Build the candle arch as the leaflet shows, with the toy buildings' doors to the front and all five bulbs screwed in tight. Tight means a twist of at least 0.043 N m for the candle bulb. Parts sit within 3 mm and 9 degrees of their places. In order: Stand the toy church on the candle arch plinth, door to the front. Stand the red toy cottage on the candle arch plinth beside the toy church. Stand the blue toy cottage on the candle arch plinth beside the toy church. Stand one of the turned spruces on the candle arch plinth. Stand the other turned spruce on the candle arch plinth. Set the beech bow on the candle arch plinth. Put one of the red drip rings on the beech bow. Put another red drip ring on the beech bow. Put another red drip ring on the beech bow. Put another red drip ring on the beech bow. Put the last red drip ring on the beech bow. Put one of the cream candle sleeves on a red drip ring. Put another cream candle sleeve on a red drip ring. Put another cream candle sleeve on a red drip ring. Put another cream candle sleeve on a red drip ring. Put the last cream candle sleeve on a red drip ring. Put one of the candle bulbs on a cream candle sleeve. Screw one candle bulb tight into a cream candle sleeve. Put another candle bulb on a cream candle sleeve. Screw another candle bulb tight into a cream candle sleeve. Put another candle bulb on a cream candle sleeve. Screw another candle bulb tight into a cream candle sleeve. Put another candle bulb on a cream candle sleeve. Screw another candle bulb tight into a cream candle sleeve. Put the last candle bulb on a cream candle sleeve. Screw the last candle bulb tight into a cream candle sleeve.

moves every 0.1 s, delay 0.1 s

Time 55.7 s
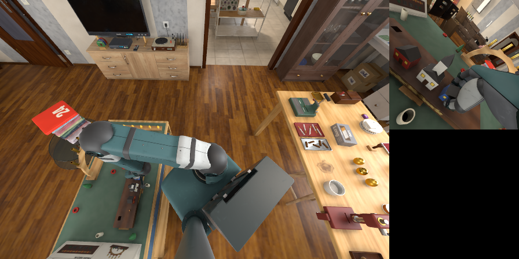C561 R405724283499600504400499503027t515526624i524568625m506567625e435583284

Rt500496500i500505500m500505500
Ri500503500m500504500
hold
hold
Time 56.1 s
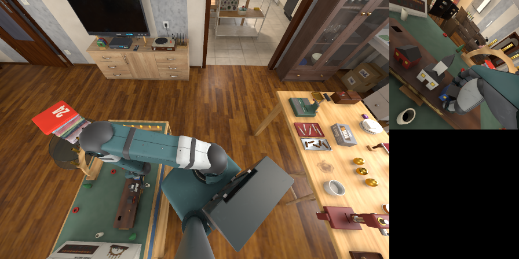C561 R405724283499600504400499503036t515522624i524572625m506572626e435583284

hold
Ri500501500
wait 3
R501487500t500503500i500499500m500498500
R501475500t501507499i500497500m500496499
R500468499t500503500i500499500m500499500
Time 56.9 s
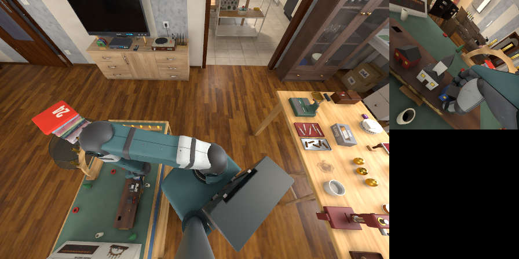C561 R405722283499600504400499503037t515521624i524573625m506573625e436582284

R501468497500499500500t500499500i500499500
R501468491500497500500m500501500
R502468484500496500500
R503469477500495500500
